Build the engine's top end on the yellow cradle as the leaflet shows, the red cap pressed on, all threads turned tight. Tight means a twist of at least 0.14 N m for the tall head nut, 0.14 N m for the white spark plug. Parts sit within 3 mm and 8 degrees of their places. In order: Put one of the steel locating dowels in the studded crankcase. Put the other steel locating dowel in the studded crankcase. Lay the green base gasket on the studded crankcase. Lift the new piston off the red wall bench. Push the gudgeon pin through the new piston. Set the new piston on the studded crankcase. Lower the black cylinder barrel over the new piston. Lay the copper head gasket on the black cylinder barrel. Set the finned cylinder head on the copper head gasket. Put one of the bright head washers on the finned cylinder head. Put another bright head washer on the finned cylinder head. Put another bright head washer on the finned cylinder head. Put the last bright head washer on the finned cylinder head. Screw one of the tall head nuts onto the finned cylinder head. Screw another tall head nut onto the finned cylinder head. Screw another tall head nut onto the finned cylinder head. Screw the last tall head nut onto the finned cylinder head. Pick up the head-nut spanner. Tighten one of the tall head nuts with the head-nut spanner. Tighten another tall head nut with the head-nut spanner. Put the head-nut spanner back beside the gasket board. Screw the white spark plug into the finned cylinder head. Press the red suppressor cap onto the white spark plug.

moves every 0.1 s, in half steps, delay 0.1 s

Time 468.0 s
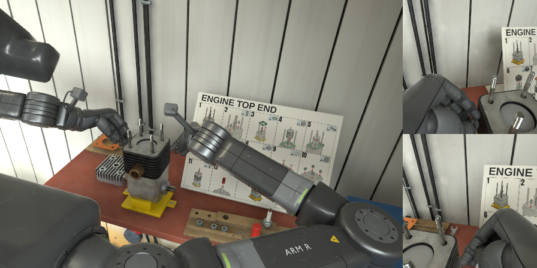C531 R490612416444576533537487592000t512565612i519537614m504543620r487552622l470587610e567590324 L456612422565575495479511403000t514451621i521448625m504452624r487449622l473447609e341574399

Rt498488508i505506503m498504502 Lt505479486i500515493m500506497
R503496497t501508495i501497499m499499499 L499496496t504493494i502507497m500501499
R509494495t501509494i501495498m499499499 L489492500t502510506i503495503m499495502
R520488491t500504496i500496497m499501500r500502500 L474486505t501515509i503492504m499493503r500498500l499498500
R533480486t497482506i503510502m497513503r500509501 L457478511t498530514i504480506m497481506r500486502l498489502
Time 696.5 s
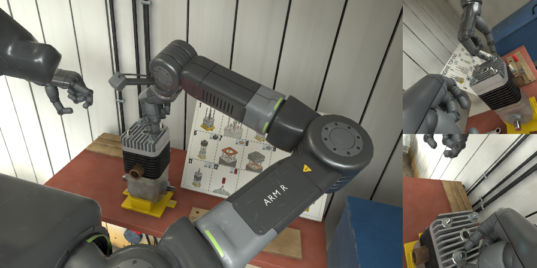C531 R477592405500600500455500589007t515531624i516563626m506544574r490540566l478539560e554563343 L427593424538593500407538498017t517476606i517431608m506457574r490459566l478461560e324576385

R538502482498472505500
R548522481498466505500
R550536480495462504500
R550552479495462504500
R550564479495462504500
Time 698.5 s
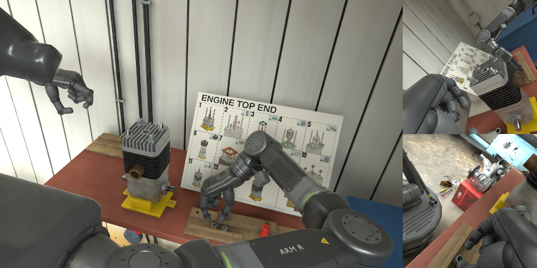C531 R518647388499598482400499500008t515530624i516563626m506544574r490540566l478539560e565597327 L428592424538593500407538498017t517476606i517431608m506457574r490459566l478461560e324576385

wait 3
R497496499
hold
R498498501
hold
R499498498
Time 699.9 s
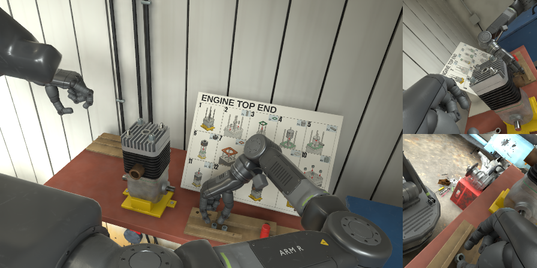C531 R518650389499598482400500503008t515530624i516563626m506544574r490540566l478539560e565598327 L428593424538593500407538498017t517476606i517431608m506457574r490459566l478461560e324576385

R499512498
hold
hold
Rt500502500i500497500
Rt500504500i500495500
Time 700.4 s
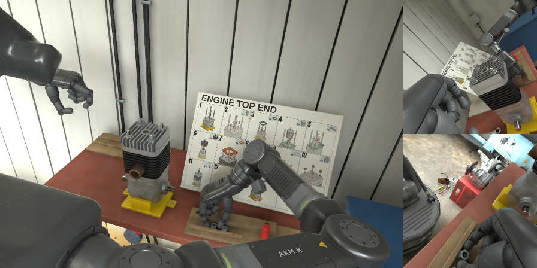C531 R518652389499598482400500504008t515530624i516563626m506544574r490540566l478539560e565599327 L428593424538593500407538498017t517476606i517431608m506457574r490459566l478461560e324576385

Rt500504500i500494500
Rt500504500i501494500
Rt500502500i500497499
R502500499t500506498i501493497m500500498r500501498l501500498
Rt501509497i501492496m500500497r500500497
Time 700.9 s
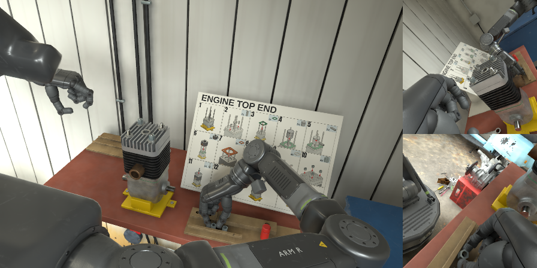C531 R517652389499598482400500504003t515533625i516558626m506544574r490540566l478539559e565599327 L427593424538593500407538498017t517476606i517431608m506457574r490459566l478461560e324576385

R499496498m500500497r500500497l501500497
R499492498t501509498i502491498m500500497r500500497
R499484498m500500497r500500497l501500498
R499478498m500500497r500500497l500500498
R499474498
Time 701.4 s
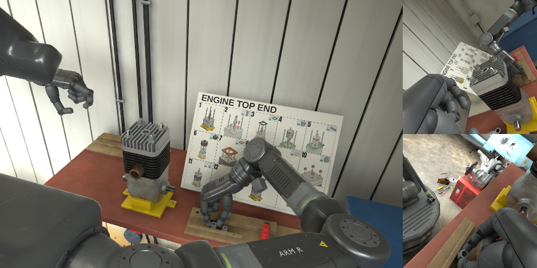C531 R518651389499598482400500504002t515534624i517558626m506544569r490540562l479539556e565599327 L428593424538593500407538498017t517476606i517431608m506457574r490459566l478461560e324576385

R499476498t501509497m500500497r500500497l500500498
R499484498
Rm500500497r500501497l500501498
hold
Rt502509498m500500497l500501498
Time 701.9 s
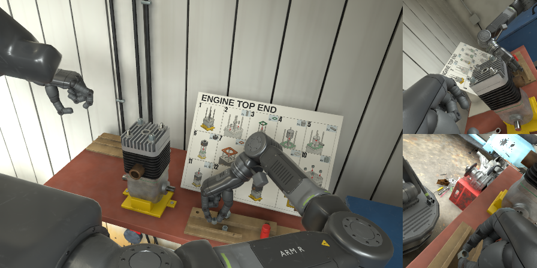C531 R518647388499598482400500504002t515534624i517558626m506544565r490540557l479540552e565597327 L428593424538593500407538498017t517476606i517431608m506457574r490459566l478461560e324576385

R499496498
R493490498500502500500m500501498r500501499l500501499
R487478498
R473460497500506500500
R461440497500510500500r499502499e503474503
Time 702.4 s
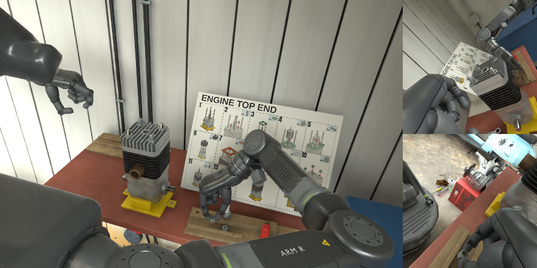C531 R515643388499598482400500506002t515534624i517558626m506545563r490541556l478541551e565596327 L428593424538593500407538498017t517476606i517431608m506457574r490459566l478461560e324576385

R449424494502512499500
R443414494502512499500
R439410494501514502500
R437408494501514502500
R439410494501514502500e491462522
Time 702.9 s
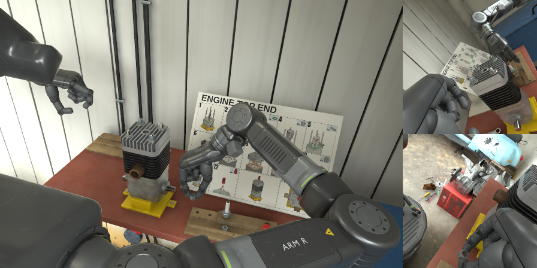C531 R500621387497599483402500518002t515534624i517558626m506545563r490543556l478541551e565588330 L427593424538593500407538498017t517476606i517431608m506457574r490459566l478461560e324576385

R438410498501514502500t503509497e488456527
R438416505501514502500
R438424515500512500500
R434430529500510500500
R434440542501510502500
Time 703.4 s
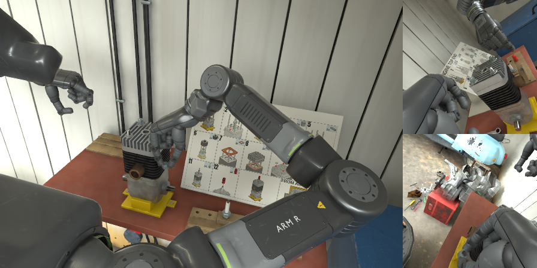C531 R485602390495599484404499528002t516534624i517558626m506545563r490543556l478541551e561579337 L428593424538593500407538498017t517476606i517431608m506457574r490459566l478461560e324576386

R432446555501508502500e448462565
R432450562501508502500e440460565
R431454564500508500500e435462563
R438464560500506500500e435468556
R454484545502504499500e452486540
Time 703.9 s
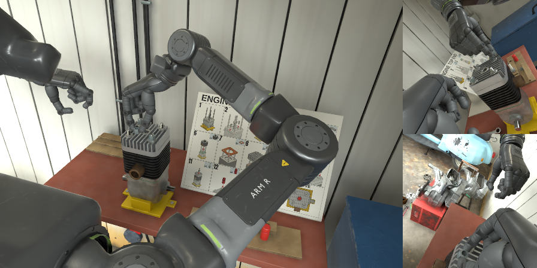C531 R465588407493598484406499535002t516534624i517558626m506545563r490543556l478541551e543568357 L427593424538593500407538498017t517476606i517431608m506457574r490459566l478461560e324576385

R473504526e476504521
R493516509503502501500e493508509
R500516500
R503512497
hold
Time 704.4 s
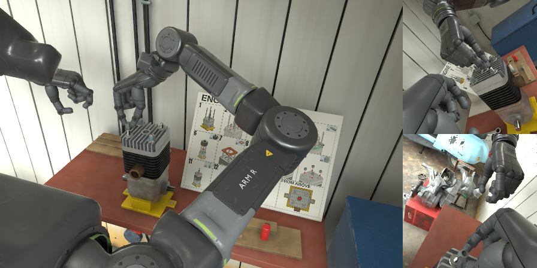C531 R462591411493599485407499536002t516534624i517558626m506545563r490543556l478541551e540568360 L427593424538593500407538498017t517476606i517431608m506457574r490459566l478461560e324576385

hold
hold
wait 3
R502498495
hold
hold
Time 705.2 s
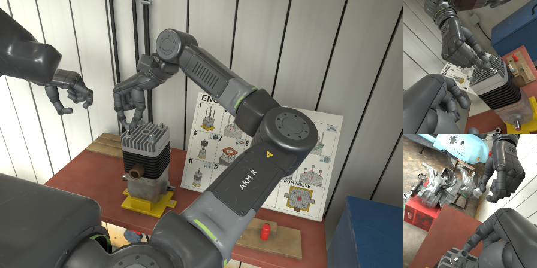C531 R462591410493599485407498536002t516534624i517558626m506545563r490543556l478541551e541569359 L427593424538593500407538498017t517476606i517431608m506457574r490459566l478461560e324576385

hold
R503502497
R503506497
R503508497
R501508497
R501506497502500499500
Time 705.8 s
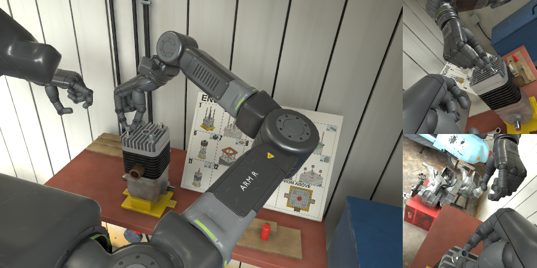C531 R462593410492599485407498537002t516534624i517558626m506545563r490543556l478541551e541570359 L427593424538593500407538498017t517476606i517431608m506457574r490459566l478461560e324576385

hold
hold
hold
R501500497
R501502497
